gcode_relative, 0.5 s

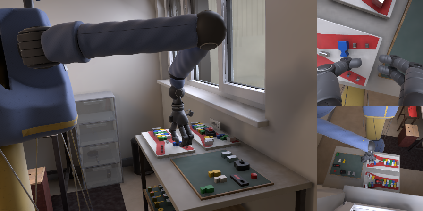R 639 -145 53, 2 0 -100, 7 -100 0, 39, tips 0 -32 159, 15 30 160, -15 30 160. Camera 59 -1309 537, 37 90 -21, 92 -39 -7

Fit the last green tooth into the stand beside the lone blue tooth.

G91 G1 X-31.7 Y-125.4 Z2.3 A-0.3 B0.4 C-4.4 S39.6
